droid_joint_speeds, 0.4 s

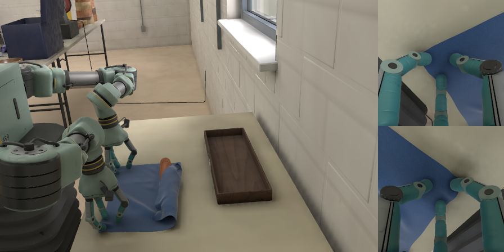R joints 93 39 -104 134 -132 96 65, 373 -150 16, 10 1 -99, -99 -3 -10, 34, tips 0 -24 147, 22 12 146, -23 13 146. L joints 78 37 -86 137 -145 118 67, 355 134 16, 10 1 -99, 98 14 10, 34, tips 0 24 146, 22 -12 146, -22 -13 146. Torso joints 332. Base. Camera 621 -957 596, -3 92 -38, 100 1 -6

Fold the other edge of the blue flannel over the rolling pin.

[-0.01, -0.04, 0.01, 0.01, -0.01, 0.02, 0.04, 0.86, 0.000, 0.015, 0.000, -0.009, -0.003, 0.001, 0.006, -0.005, 0.001, -0.01, -0.04, -0.01, 0.01, -0.02, 0.02, 0.04, 0.85, 0.000, -0.015, 0.000, -0.009, 0.004, 0.001, 0.009, 0.005, 0.001, 0.000, 0.000, 0.000, 0.000]
